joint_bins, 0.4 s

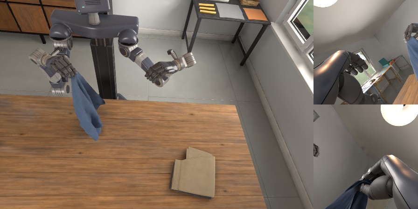R joints -1 61 5 108 59 -73 -12, 496 -23 1315, 53 76 -38, 22 31 93, 0, tips 17 39 125, 21 53 126, 4 48 126, -12 47 122, -28 49 109. L joints 52 77 -2 69 106 -96 -33, 485 346 1301, 47 -67 -58, -33 47 -82, 61, tips 15 -9 124, 21 -85 126, 4 -84 125, -13 -85 121, -27 -87 109. Torso joints 532. Base. Camera 1178 271 2044, -58 11 -81, 2 99 12

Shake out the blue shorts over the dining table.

126 156 124 111 120 126 140 0 128 128 128 128 128 128 128 128 128 128 128 128 128 128 128 138 112 133 142 127 131 153 160 128 128 128 128 128 128 128 128 128 128 128 128 128 128 128 128 128 128 128
